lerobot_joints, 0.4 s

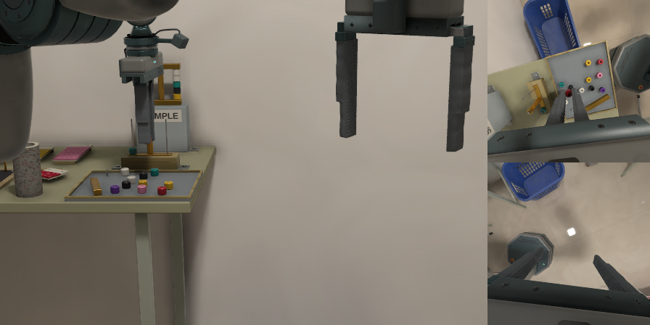R joints -3 108 4 130 -75 80 -140, 388 -460 1036, 0 0 -100, 0 -100 0, 128. L joints 83 37 -89 82 85 -86 -19, 692 253 894, 0 0 -100, -90 -44 0, 16. Torso joints 702. Camera -477 -885 1244, 77 59 -25, 60 -80 -2
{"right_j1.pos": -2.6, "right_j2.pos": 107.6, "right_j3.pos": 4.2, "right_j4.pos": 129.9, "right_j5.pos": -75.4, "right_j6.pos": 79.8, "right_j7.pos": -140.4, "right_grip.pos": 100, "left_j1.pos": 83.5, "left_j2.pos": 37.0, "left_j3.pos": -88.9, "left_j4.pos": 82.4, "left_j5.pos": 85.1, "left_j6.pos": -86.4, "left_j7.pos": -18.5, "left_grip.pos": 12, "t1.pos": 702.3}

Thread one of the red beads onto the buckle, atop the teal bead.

{"right_j1.pos": -2.7, "right_j2.pos": 107.6, "right_j3.pos": 4.3, "right_j4.pos": 129.9, "right_j5.pos": -75.4, "right_j6.pos": 79.8, "right_j7.pos": -140.4, "right_grip.pos": 100, "left_j1.pos": 86.6, "left_j2.pos": 37.9, "left_j3.pos": -86.5, "left_j4.pos": 68.7, "left_j5.pos": 87.2, "left_j6.pos": -90.3, "left_j7.pos": -27.0, "left_grip.pos": 8, "t1.pos": 702.3}
